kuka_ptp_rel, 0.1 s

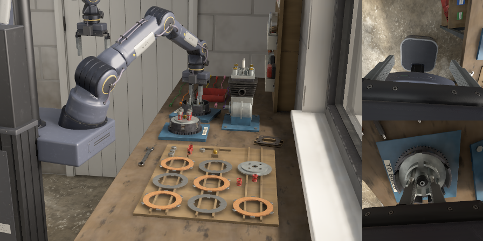R joints 11 57 -10 54 -12 64 -6, 614 -373 76, 0 0 -100, -9 -100 0, 27. L joints -47 28 -6 93 -13 74 46, 377 -20 292, 0 0 -100, 0 -100 0, 110. Torso joints 531. Base. Camera -1390 -1011 668, 90 31 -31, 33 -94 0

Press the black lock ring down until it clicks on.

R: PTP_REL {A1 0.02, A2 0.13, A3 0.03, A4 -0.31, A5 0.04, A6 0.21, A7 -0.03}
R: GRIP(13.8)
